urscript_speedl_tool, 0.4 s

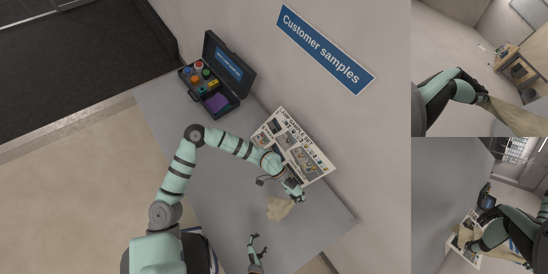R 238 1050 -35, 70 50 51, -56 -5 83, 48, tips 12 9 105, 18 70 105, 3 70 105. L 343 820 119, 39 85 -36, -61 53 59, 0, tips 12 -32 106, 19 -39 105, 7 -41 106. Base. Camera 1207, -1 90 44, 100 2 0

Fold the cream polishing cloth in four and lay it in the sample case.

speedl(in_tool([-0.002, 0.011, -0.006, 0.00, -0.14, -0.14]), a=5) # right
rq_move(101) # right
set_thumb([0.000, 0.000, 0.000]) # right
set_index([0.000, 0.000, 0.000]) # right
set_middle([0.000, 0.000, 0.000]) # right
speedl(in_tool([0.013, -0.015, -0.040, -0.01, 0.02, 0.01]), a=5) # left
rq_move(255) # left
set_thumb([0.000, 0.000, 0.000]) # left
set_index([0.000, 0.000, 0.000]) # left
set_middle([0.000, 0.000, 0.000]) # left
set_base([0.000, 0.000, 0.000])
